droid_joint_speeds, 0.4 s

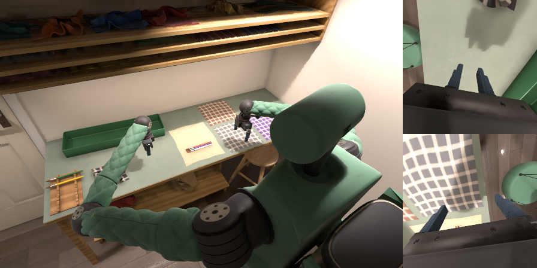R joints 51 65 -63 117 72 -89 -36, 647 -364 108, 0 1 -100, -100 9 0, 110. L joints 54 38 -59 97 63 -99 -47, 804 202 98, 0 0 -100, 100 -10 0, 33. Torso joints 701. Base. Camera -77 426 1045, 61 -41 -68, -52 -85 4

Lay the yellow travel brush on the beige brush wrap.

[0.00, 0.00, 0.00, 0.00, 0.00, 0.00, 0.00, 0.00, -0.01, 0.22, 0.08, -0.14, 0.07, 0.08, -0.33, 0.70, 0.000, 0.000, 0.000, 0.000]
